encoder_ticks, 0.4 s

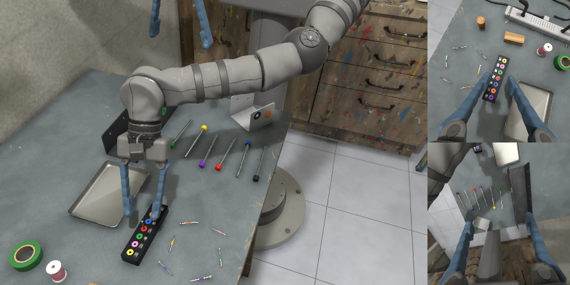R joints 95 37 -77 122 -123 126 -139, 400 -115 311, 0 0 -100, 2 -100 0, 124. L joints 68 -8 -76 47 62 -92 100, 717 -50 77, 47 13 -87, 28 -96 1, 40. Camera 1042 263 686, -66 -30 -69, -42 91 0
3129,2471,1169,3435,652,3484,462,124,2820,1962,1185,2582,2751,1006,3189,40

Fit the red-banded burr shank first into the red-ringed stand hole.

3130,2470,1169,3435,652,3485,462,124,2826,2011,1211,2813,2854,771,3374,40
